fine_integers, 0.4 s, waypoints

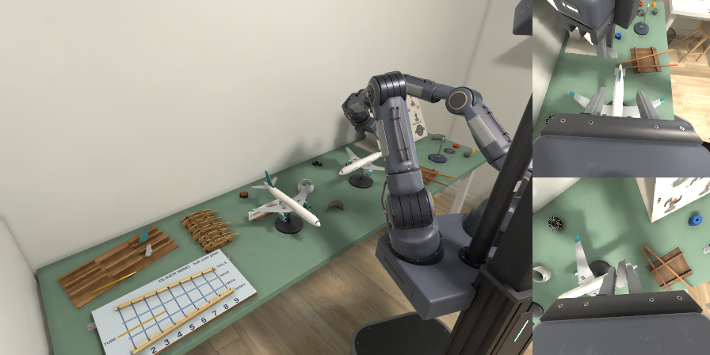R 666 -66 215, 8 4 -100, 1 -100 -4, 20. L 584 18 231, 25 -62 -74, -92 -38 1, 55. Base. Camera -575 780 848, 82 -21 -53, -25 -97 -1
66592,-6634,21512,-31037,-64,-1186,1952,58410,1847,23148,21721,-14448,8274,5506,0,0,0

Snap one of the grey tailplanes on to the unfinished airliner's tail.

68372,-6765,16962,-31108,-57,-1125,1598,58567,1724,17573,21725,-14447,8255,5506,0,-17,-1
